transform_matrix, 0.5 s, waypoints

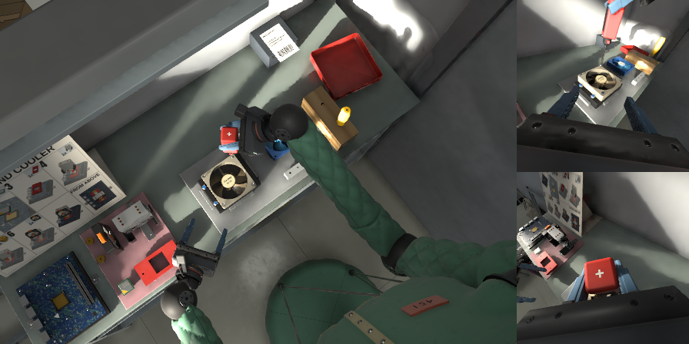R 668 66 1055, 41 63 -66, 84 -54 0, 42. L 497 222 949, 63 -68 -38, -74 -68 0, 81. Base. Camera 330 166 2135, 19 -12 -97, -50 -87 0
right matrix: 0.360 0.840 0.407 0.668 0.558 -0.543 0.628 0.066 0.748 0.001 -0.664 1.055; gripper: 0.042
left matrix: 0.257 -0.735 0.627 0.497 -0.276 -0.678 -0.681 0.222 0.926 0.002 -0.377 0.949; gripper: 0.081
base: 0.000 0.000 0.000

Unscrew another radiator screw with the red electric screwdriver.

right matrix: 0.363 0.840 0.403 0.654 0.565 -0.543 0.622 0.065 0.741 0.002 -0.671 1.066; gripper: 0.031
left matrix: 0.256 -0.735 0.628 0.498 -0.276 -0.678 -0.681 0.222 0.926 0.001 -0.377 0.948
